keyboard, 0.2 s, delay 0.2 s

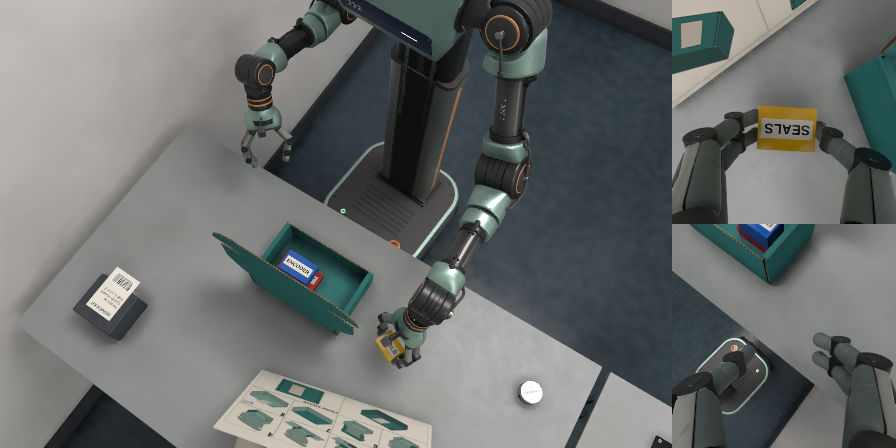R -212 1258 709, 4 88 -48, -99 -3 -13, 64, tips 0 -41 145, 12 40 147, -12 40 147. L 84 1309 239, -30 93 -20, -54 1 84, 54, tips 0 39 145, 12 -32 146, -12 -32 147. Base. Camera 1390, -3 92 38, 100 3 0

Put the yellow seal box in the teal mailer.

L> a19 r14 w31 e11 x15
